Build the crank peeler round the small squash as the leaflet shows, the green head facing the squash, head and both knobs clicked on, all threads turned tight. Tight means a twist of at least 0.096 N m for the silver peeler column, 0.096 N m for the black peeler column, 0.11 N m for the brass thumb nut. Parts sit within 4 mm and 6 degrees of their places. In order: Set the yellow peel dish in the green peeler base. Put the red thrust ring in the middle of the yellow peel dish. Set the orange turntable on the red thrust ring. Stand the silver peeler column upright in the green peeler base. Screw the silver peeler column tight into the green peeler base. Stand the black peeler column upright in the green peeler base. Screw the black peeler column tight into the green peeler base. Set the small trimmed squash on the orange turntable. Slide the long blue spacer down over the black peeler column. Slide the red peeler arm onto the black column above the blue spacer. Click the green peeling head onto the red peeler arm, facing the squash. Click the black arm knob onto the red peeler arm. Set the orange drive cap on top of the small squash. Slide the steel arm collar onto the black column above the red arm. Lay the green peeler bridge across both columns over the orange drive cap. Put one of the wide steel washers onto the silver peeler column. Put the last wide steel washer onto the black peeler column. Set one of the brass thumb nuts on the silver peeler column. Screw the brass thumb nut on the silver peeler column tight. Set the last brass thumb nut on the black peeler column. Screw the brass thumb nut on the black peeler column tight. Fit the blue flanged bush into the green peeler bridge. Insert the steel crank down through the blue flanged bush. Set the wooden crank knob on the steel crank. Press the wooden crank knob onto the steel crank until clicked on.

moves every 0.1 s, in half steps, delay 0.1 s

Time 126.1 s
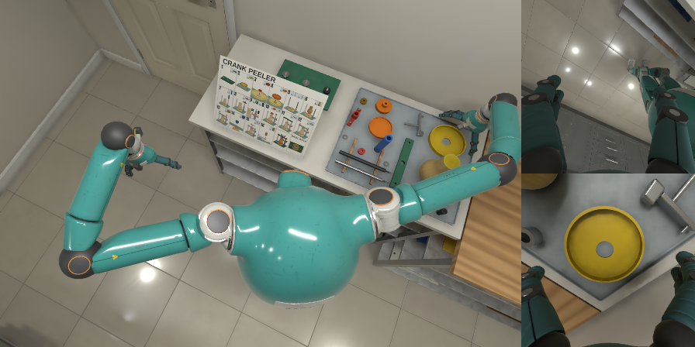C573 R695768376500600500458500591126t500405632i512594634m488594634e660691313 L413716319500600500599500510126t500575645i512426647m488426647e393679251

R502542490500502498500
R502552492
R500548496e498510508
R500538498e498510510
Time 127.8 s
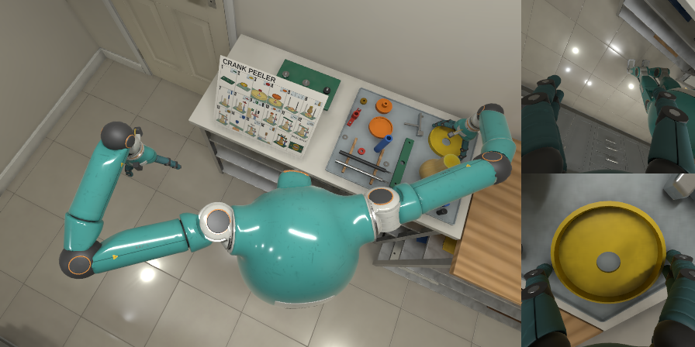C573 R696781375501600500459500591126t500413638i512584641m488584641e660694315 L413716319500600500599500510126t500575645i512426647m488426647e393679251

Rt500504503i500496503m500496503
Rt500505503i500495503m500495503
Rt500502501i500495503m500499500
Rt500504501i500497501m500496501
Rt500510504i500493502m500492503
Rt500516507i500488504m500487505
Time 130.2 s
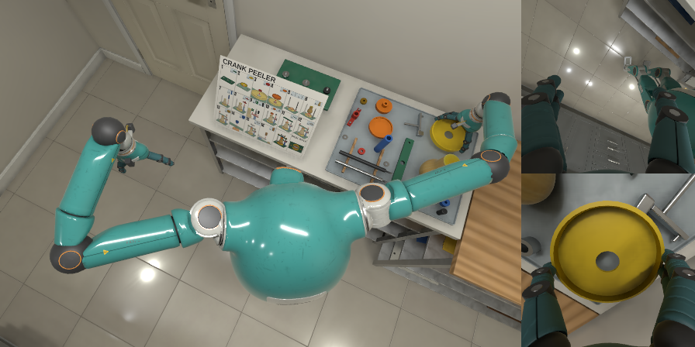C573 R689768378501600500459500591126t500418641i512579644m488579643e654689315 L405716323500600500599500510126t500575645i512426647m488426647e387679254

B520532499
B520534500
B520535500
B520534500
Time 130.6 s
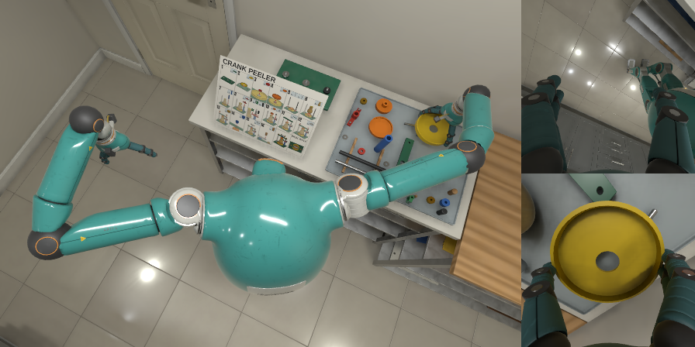C573 R674768385501600500459500591126t500418641i512579644m488579643e639689321 L390716330500600500599500510126t500575645i512426647m488426647e372679261

B520533499
B518530499
B515526500
B512521500
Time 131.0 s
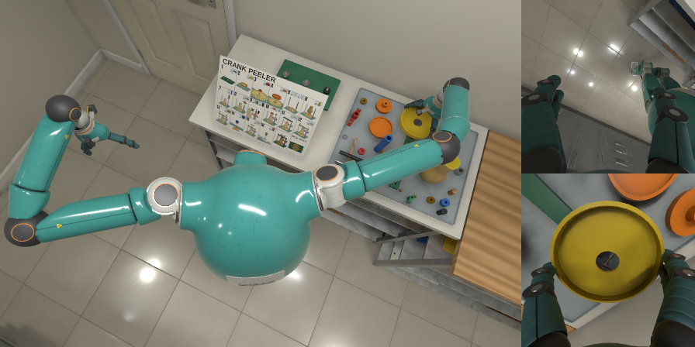C573 R659768391501600500459501591126t500418641i512579644m488579643e624689328 L375716337500600499600500510126t500575645i512426647m488426647e357679268

B509515500
B506510500
hold
hold
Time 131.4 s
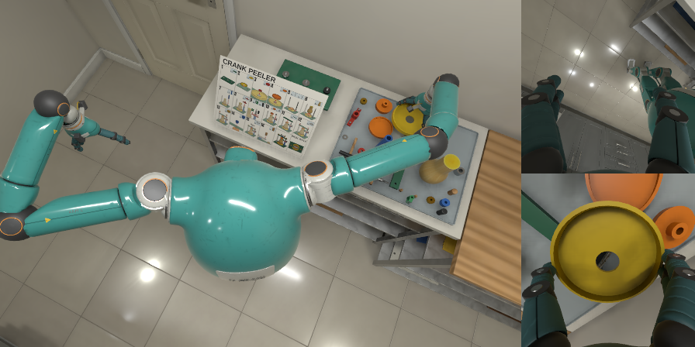C573 R653768394501600500459500591126t500418641i512579644m488579643e616689332 L369716340500600500599500510126t500575645i512426647m488426647e349679272

hold
hold
hold
Rt500515506m500486505
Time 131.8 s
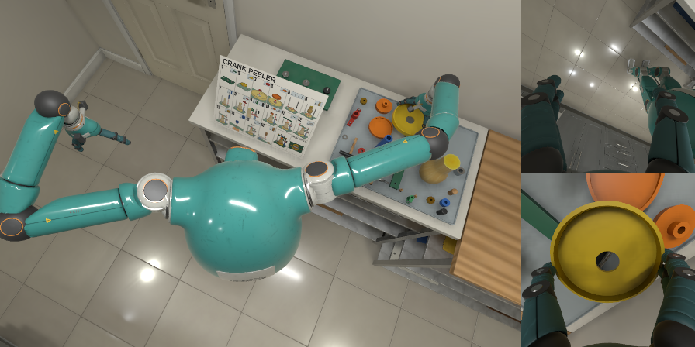C573 R653768394501600500459500591126t500418641i512579644m488579643e616689332 L369716340500600500600500510126t500575645i512426647m488426647e349679272

hold
hold
R486498506500504500500
R468496514500506500500
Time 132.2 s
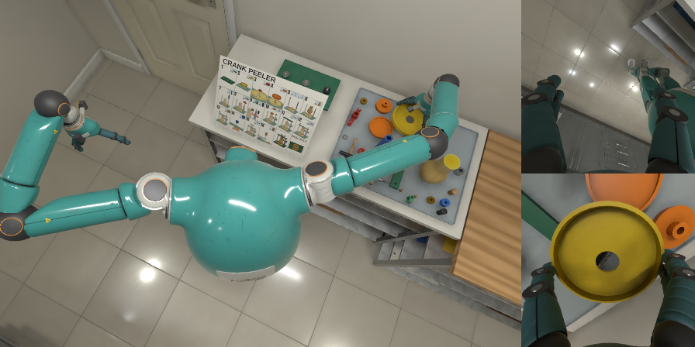C573 R653768394501600500459500591126t500418641i512578644m488579643e616689332 L369716340500600500600500510126t500575645i512426647m488426647e349679272

R446492524500510500500
R430490532500514500500
R416490538500518500500
R408488542500520502500
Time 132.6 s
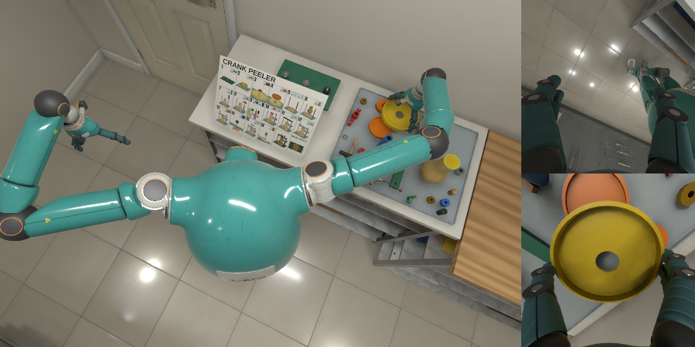C573 R640766400501600500468500595126t500418641i512578644m488579643e616688332 L369716340500600500599500510126t500575645i512426647m488426647e349679272

R408488544498520502500
R408488544498518500500
R406488544500518500500
R406488542500520502500
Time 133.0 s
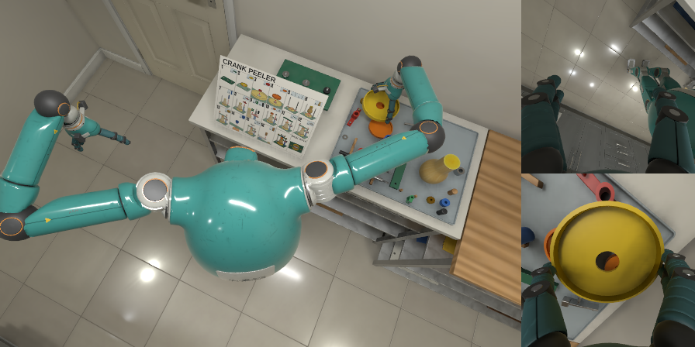C573 R620764410501600499482501598126t500418641i512578644m488579643e614688336 L369716340500600500600500510126t500575645i512426647m488426647e349679272

R408488542500520502500e482502542
R408488542500520500500
R406488544500520500500
R406488542500520502500
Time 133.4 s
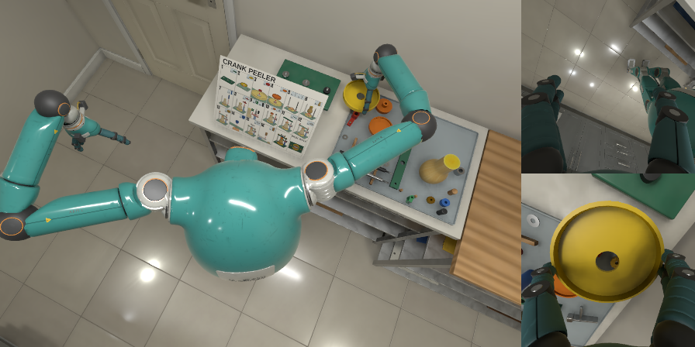C573 R599761419501600500497500600126t500418641i512578644m488579643e611689345 L369716340500600500600500510126t500575645i512426647m488426647e349679272

R406490542500520502500
R406492544500520500500
R406496544500522500500
R406500544500522500500e448506560
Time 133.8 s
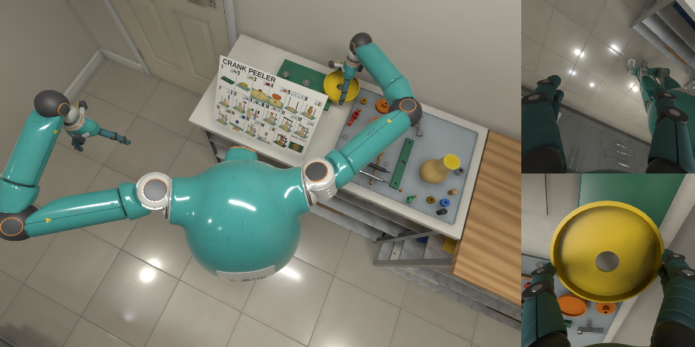C573 R579759429501600500512500599126t500418641i512578644m488579643e604692357 L369716340500600500599500510126t500575645i512426647m488426647e349679272

R408508542500522500500e444506558
R410514542500522500500e442512556
R418528536500518500500e444520552
R430528532500514500500
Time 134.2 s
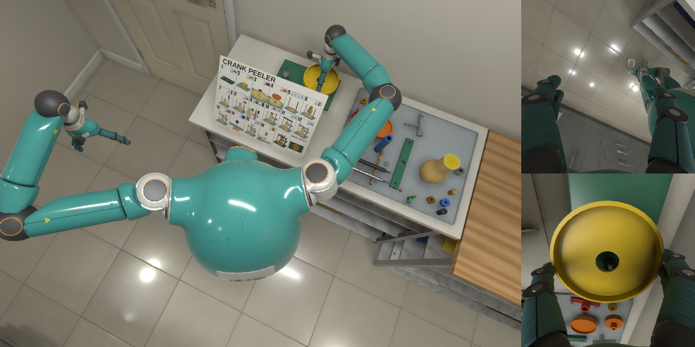C573 R559762438501600499529501596126t500418641i512578644m488579643e591694370 L369716340500600499599500510126t500575645i512426647m488426647e349679272

R446528526500512502500
R460528518500510502500
R476520512502506500500
R484514508502504500500
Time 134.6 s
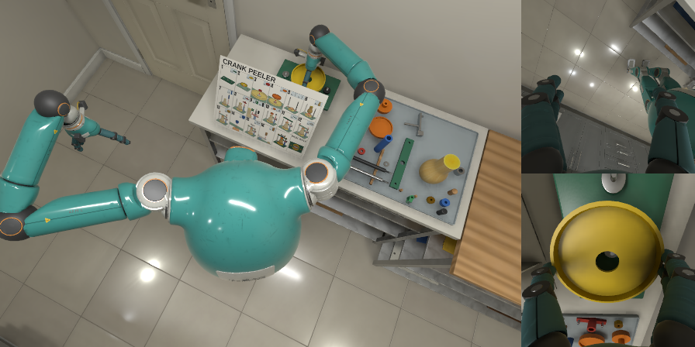C573 R548768443500600499537501593126t500418641i512578644m488579643e582698377 L369716340500600500599500510126t500575645i512426647m488426647e349679272

hold
R498502500
R500500500
hold
hold
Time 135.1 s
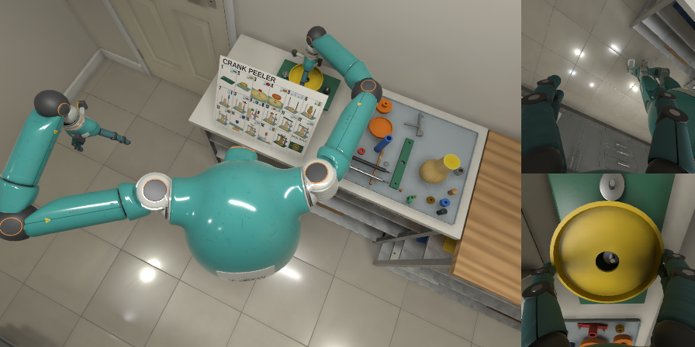C573 R546769444500600500538500593126t500418641i512578644m488579643e580699378 L369716340500600500599500510126t500575645i512426647m488426647e349679272

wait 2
R508512506500500498500
R512524510
R508526506
R502518502
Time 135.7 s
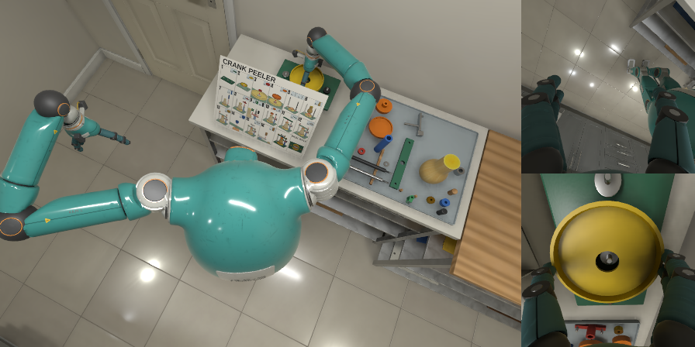C573 R548772445501600500538500593126t500418641i512578644m488579643e579701379 L369716340500600500599500510126t500575645i512426647m488426647e349679272

R500512500
R500506500
Rt500515506m500485506
hold
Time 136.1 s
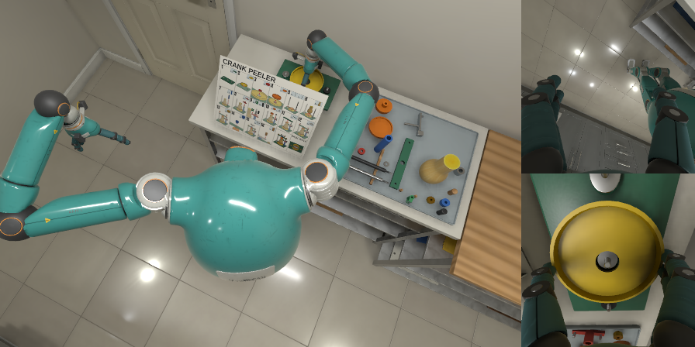C573 R548775445501600500538500593126t500418641i512578644m488579643e579702379 L369716340500600500600500510126t500575645i512426647m488426647e349679272

hold
R500500500
R500504500502502500500
R500506500
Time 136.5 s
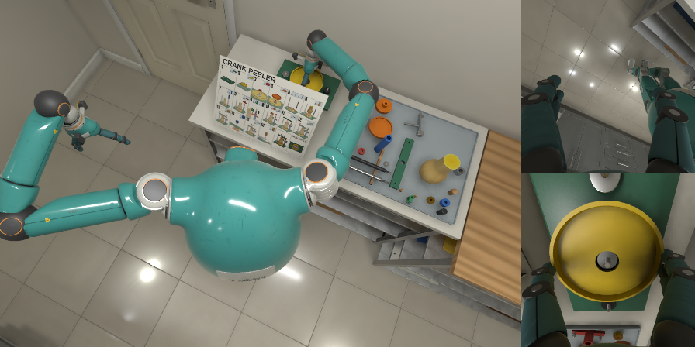C573 R548775445501600500538500592126t500418641i512578644m488578644e579703379 L369716340500600500599500510126t500575645i512426647m488426647e349679272

R500506500
R500506500
R500508500
R500506500
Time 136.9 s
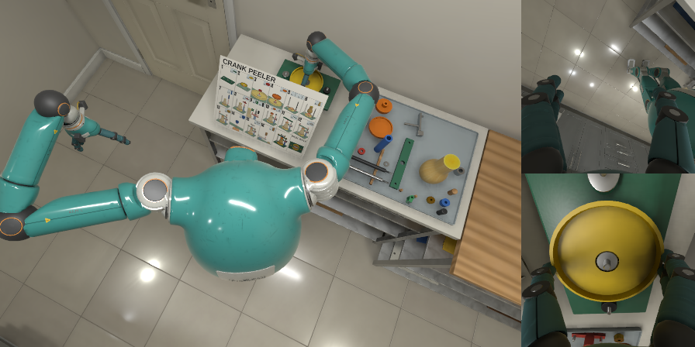C573 R548777445501600501539499592126t500418641i512578644m488578644e580703379 L369716340500600500599500510126t500575645i512426647m488426647e349679272

R500504500
R500504500
R500504500
R500504500
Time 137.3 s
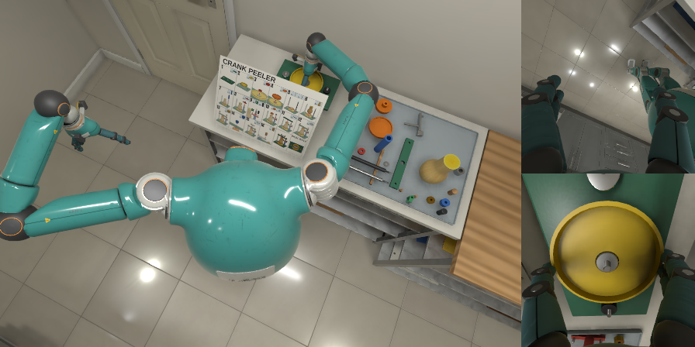C573 R548778445501600501539499592126t500418641i512578644m488578644e579704379 L369716340500600500599500510126t500575645i512426647m488426647e349679272

R500506500
R500500500
hold
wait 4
Rt500513505i500490504m500488504
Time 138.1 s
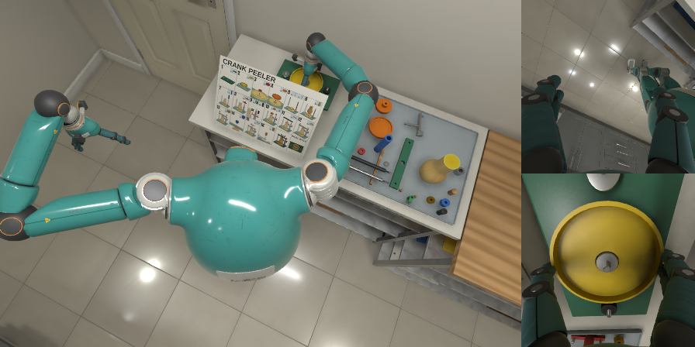C573 R548778445501600501539499592126t500416641i512579644m488579644e579704379 L369716340500600500600500510126t500575645i512426647m488426647e349679272

Rt500505503i500496502m500495502
Rt500499500i500501500m500501500
Rt500498499i500502499m500502499
Rt500498498i500503498m500503498
Rt500497497i500504497m500504497
Rt500491493i500510492m500510492
Rt500490492i500512491m500513491
Rt500493494i500510493m500510493
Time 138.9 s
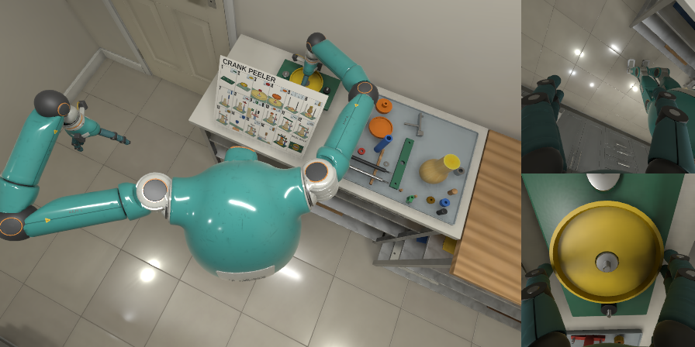C573 R548778445501600501539499592126t500412637i512584641m488584640e579704379 L369716340500600500600500510126t500575645i512426647m488426647e349679272

Ri500506496
hold
Ri500502499
hold
R500482500
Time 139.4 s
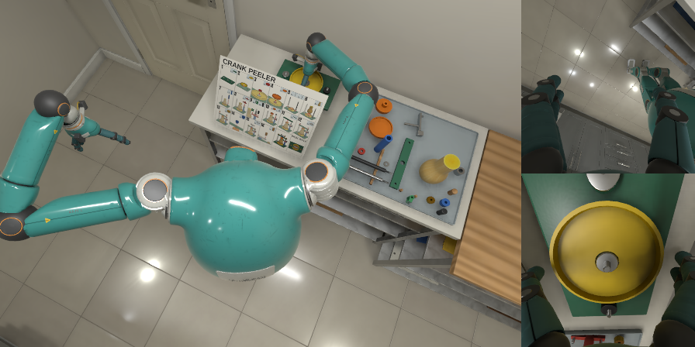C573 R548778445501600501539499592126t500405631i512593634m488593634e579704379 L369716340500600500599500510126t500575645i512426647m488426647e349679272

R500460500
R500446500
R500448498
R500460498
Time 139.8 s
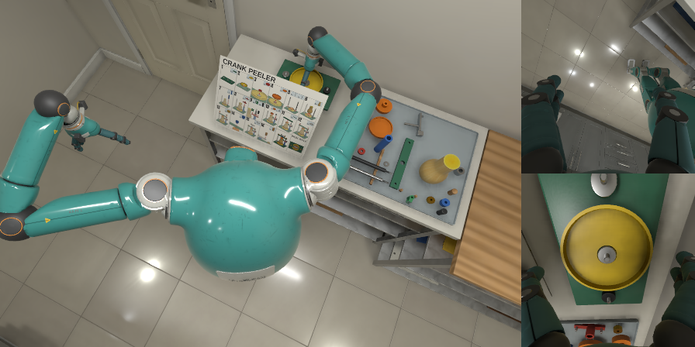C573 R548769445501600501539499592126t500405631i512594634m488593634e580701378 L369716340500600500599500510126t500575645i512426647m488426647e349679272

R500472500
R500486500
hold
hold
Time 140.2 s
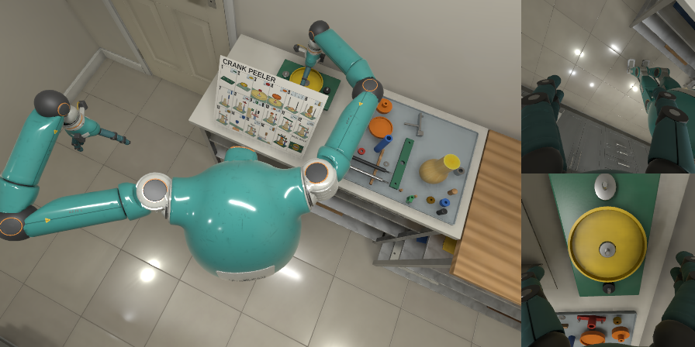C573 R548764445501600501539499592126t500405631i512594634m488593634e581698378 L369716340500600500600500510126t500575645i512426647m488426647e349679272

Rt500500501
Rt500502502i500498501m500499501
Rt500508507i500492506m500493506
Rt500514511i500486510m500486510
Rt500517511i500483511m500483511
Rt500513508i500486508m500486508
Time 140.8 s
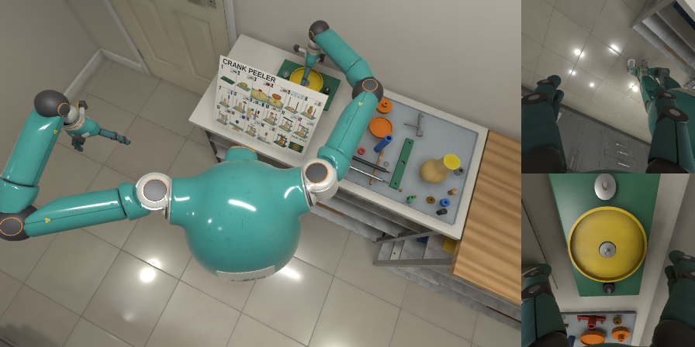C573 R548764445501600501539499592126t500414640i512585640m488585640e580698378 L369716340500600500600500510126t500575645i512426647m488426647e349679272

Rt500508504
Ri500496502
hold
Rt500503500i500496500m500496500
R508500488t500511500i500488500m500488500
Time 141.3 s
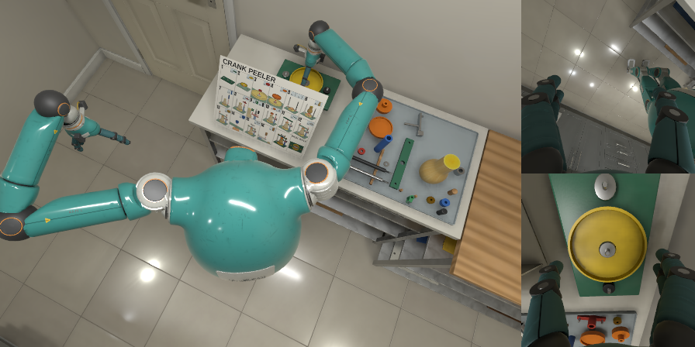C573 R548764445501600501539499592126t500425645i512574646m488575646e580698378 L369716340500600500599500510126t500575645i512426647m488426647e349679272

R518502474500498500500t500512500i500487500m500488500
R532504454t500510500i500488500m500488500
R546506436t500508500i500488500m500488500e564484452
R556508422t500506500i500488500m500488500e572480438
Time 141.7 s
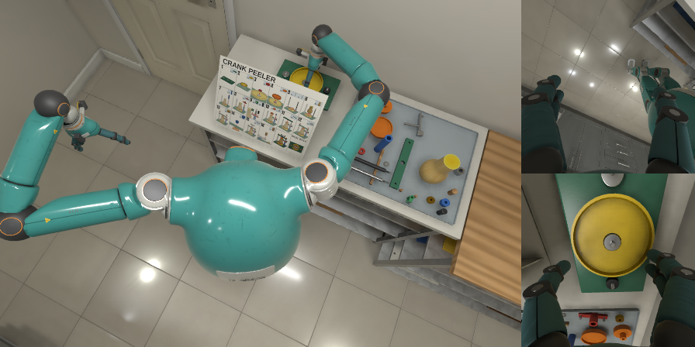C573 R552765439501600501538499593107t500437646i512561646m488561647e587697374 L369716340500600500600500510126t500575645i512426647m488426647e349679272

R558510414498498500500t500506500i500488500m500488500e570482430
R560508412t500506499i500488496m500488497
R560508414t500507500i500488492m500488493
R560510414t500508499i500486485m500487487
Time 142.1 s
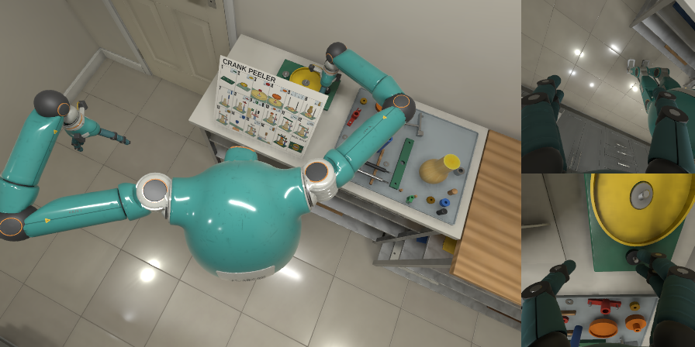C573 R564766422501600501537499593085t500445646i512546646m488547646e602693359 L369716340500600500599500510126t500575645i512426647m488426647e349679272

R560508414t500509499i500488488m500488487
R562508414498498500500t500510495i500489492m500489491
R560508414t500510491i500490497m500490495
R560508414t500511488i500489499m500491499
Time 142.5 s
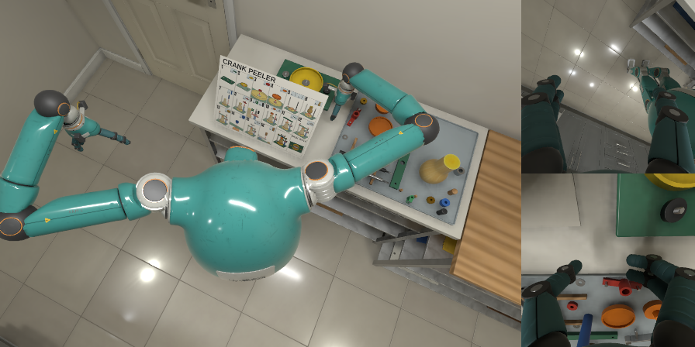C573 R578768403501600500536499593058t500455644i512530632m488530632e613688340 L369716340500600500600500510126t500575645i512426647m488426647e349679272

R560508414500498502500t500512489i500495500m500494500
R560508416t500509493i500495500m500495500
R560508416t500507496m500496500
R552508424t500506499
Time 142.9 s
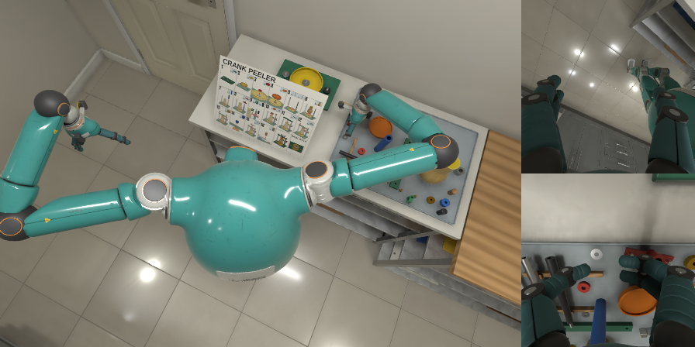C573 R591770384500600501535499594035t500470631i512521631m488522631e617680320 L369716340500600500599500510126t500575645i512426647m488426647e349679272

R546506434t500505500m500498500e494478436
R538504448498498500500t500503500
R528504462t500504499i500497499m500498499
R518502474t500505500i500499500m500499500
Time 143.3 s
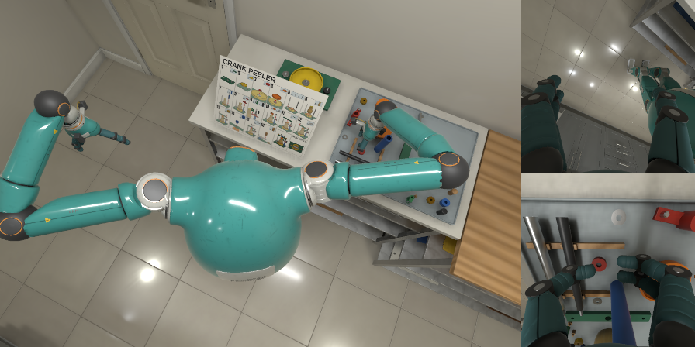C573 R601771369500600500535500594027t500476630i512519631m488519631e616675306 L369716340500600499600500510126t500575645i512426647m488426647e349679272

R510502484t500504499i500497499m500497499
R506502492t500501500i500501500m500501500
R506502494t500501500m500501500
R504500496
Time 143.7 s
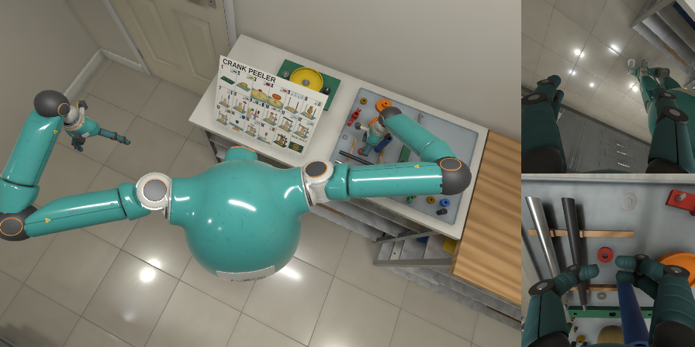C573 R604771365500600500534500594020t500480629i512517630m488517630e615673302 L369716340500600500599500510126t500575645i512426647m488426647e349679272

hold
R500500498
hold
R500500500
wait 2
R502516510
